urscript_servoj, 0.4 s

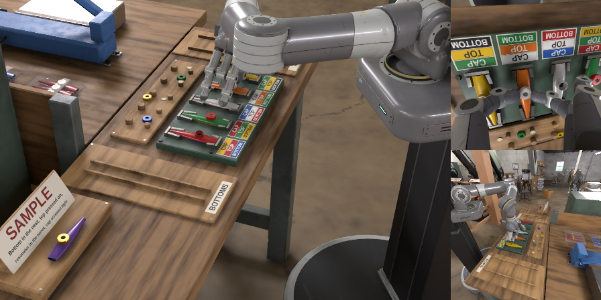R joints -16 85 -87 122 55 114 169, 405 -289 24, 11 12 -99, 67 73 16, 18, tips 0 -22 158, 30 104 173, 0 19 160, -30 95 177. Torso joints 796. Base. Camera 790 1213 976, -19 -78 -60, -97 23 1
servoj([-0.2723, 1.4869, -1.5115, 2.1233, 0.9561, 1.9827, 2.9568])
rq_move(225)
set_thumb([0.000, -0.022, 0.158])
set_index([0.030, 0.104, 0.173])
set_middle([0.000, 0.019, 0.160])
set_ring([-0.030, 0.095, 0.177])
set_torso([0.796])
set_base([0.000, 0.000, 0.0000])

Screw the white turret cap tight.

servoj([-0.2731, 1.4887, -1.5307, 2.1202, 0.9334, 2.0079, 2.9507])
rq_move(210)
set_thumb([0.000, -0.026, 0.158])
set_index([0.030, 0.107, 0.172])
set_middle([0.000, 0.023, 0.160])
set_torso([0.789])
set_base([0.000, 0.000, -0.0003])
